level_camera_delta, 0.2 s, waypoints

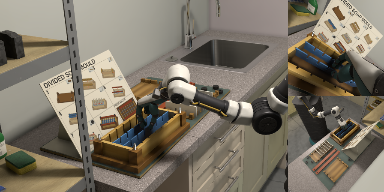R -30 723 1447, -8 100 1, -83 -7 56, 13, tips 15 33 124, 23 60 126, 7 61 125, -10 40 64, -22 40 57. Base. Camera 815, -2 39 92, 100 6 0

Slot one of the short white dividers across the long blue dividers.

R507488514500514500499t500500500i500500500m500500500r500500502l500500501 B500500500
